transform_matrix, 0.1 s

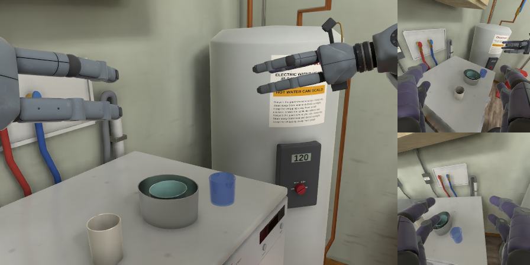R 492 -391 288, 95 20 -25, 18 -98 -13, 116, tips 22 -70 176, 22 65 176, -22 65 176, -22 -65 176. L 566 122 326, 46 -84 -30, -86 -51 9, 151, tips 22 88 176, 22 -88 176, -22 -88 176, -22 88 176. Camera 180 341 405, 55 -78 -29, -82 -57 -3
right matrix: 0.269 0.175 0.947 0.492 -0.078 -0.976 0.203 -0.391 0.960 -0.128 -0.249 0.288; gripper: 0.116; thumb: 0.022 -0.070 0.176; index: 0.022 0.065 0.176; middle: -0.022 0.065 0.176; ring: -0.022 -0.065 0.176
left matrix: 0.232 -0.857 0.460 0.566 -0.216 -0.506 -0.835 0.122 0.949 0.095 -0.302 0.326; gripper: 0.151; thumb: 0.022 0.088 0.176; index: 0.022 -0.088 0.176; middle: -0.022 -0.088 0.176; ring: -0.022 0.088 0.176

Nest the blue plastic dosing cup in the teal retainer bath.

right matrix: 0.383 0.188 0.904 0.512 -0.013 -0.978 0.208 -0.368 0.924 -0.092 -0.372 0.252; gripper: 0.099; thumb: 0.022 -0.062 0.176; index: 0.022 0.054 0.176; middle: -0.022 0.054 0.176; ring: -0.022 -0.054 0.176
left matrix: 0.232 -0.858 0.459 0.566 -0.215 -0.506 -0.835 0.122 0.949 0.095 -0.302 0.326
